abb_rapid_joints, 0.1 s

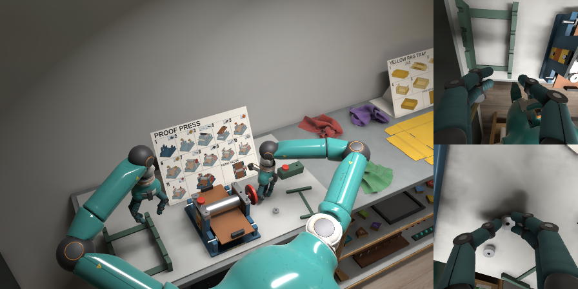R joints 125 94 -97 117 -77 79 -67, 452 -315 28, 0 0 -100, 41 -91 0, 13, tips 0 -15 144, 12 16 146, -12 15 146. L joints 133 70 -67 102 -62 108 -28, 448 168 221, -1 1 -100, -12 -99 0, 42, tips 0 30 145, 12 -29 147, -12 -29 147. Torso joints 376. Base. Camera -372 443 1177, 65 -42 -63, -54 -84 0
T_ROB_R: MoveAbsJ [125.4,94.2,-97.0,117.3,-76.9,79.4,-66.8], vmax, fine, tool0;
T_ROB_R: g_MoveTo 13.3;
T_ROB_R: Set_thumb [0.0,-14.7,143.9];
T_ROB_R: Set_index [11.5,15.9,145.6];
T_ROB_R: Set_middle [-11.5,15.4,145.8];
T_ROB_L: MoveAbsJ [133.2,69.9,-67.3,102.4,-62.4,108.5,-28.2], vmax, fine, tool0;
T_ROB_L: g_MoveTo 42.0;
T_ROB_L: Set_thumb [0.0,30.1,145.4];
T_ROB_L: Set_index [11.5,-29.2,147.0];
T_ROB_L: Set_middle [-11.5,-28.8,146.8];
Set_torso [375.6];
Set_base [0.0,0.0,0.0];

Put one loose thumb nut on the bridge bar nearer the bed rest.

T_ROB_R: MoveAbsJ [126.2,94.4,-96.2,117.0,-76.1,80.7,-69.5], vmax, fine, tool0;
T_ROB_R: g_MoveTo 0.4;
T_ROB_R: Set_thumb [0.0,9.8,130.9];
T_ROB_R: Set_index [11.5,-4.4,137.1];
T_ROB_R: Set_middle [-11.5,-5.0,137.2];
T_ROB_L: MoveAbsJ [133.2,70.0,-67.3,102.4,-62.4,108.5,-28.1], vmax, fine, tool0;
T_ROB_L: Set_index [11.5,-29.1,147.0];
Set_base [0.1,0.0,0.0];
